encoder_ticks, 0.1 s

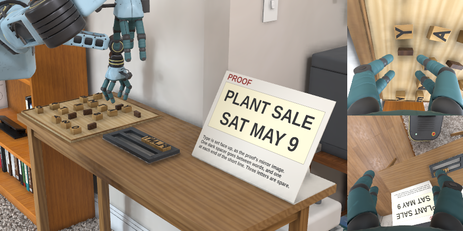R joints 134 75 -105 125 -64 106 143, 343 -278 426, 0 0 -100, 0 100 0, 112, tips 19 -66 131, 19 66 131, -19 66 131, -19 -66 131. L joints 27 57 -37 73 60 -80 30, 456 477 55, -3 6 -100, -91 -42 0, 43, tips 18 29 131, 19 -30 131, -19 -29 131, -19 29 131. Torso joints 737. Base. Camera 47 -1586 736, 28 90 -34, 95 -30 0
3576,2896,858,3471,1321,3257,3673,112,19,-66,131,19,66,131,-19,66,131,-19,-66,131,2360,2702,1632,2883,2732,1142,2384,43,18,29,131,19,-30,131,-19,-29,131,-19,29,131,737,0,0,2048

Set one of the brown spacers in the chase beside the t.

3576,2896,858,3471,1321,3257,3673,112,19,-66,131,19,66,131,-19,66,131,-19,-66,131,2359,2697,1630,2875,2730,1147,2381,43,18,29,131,19,-30,131,-19,-30,131,-19,29,131,737,0,0,2048
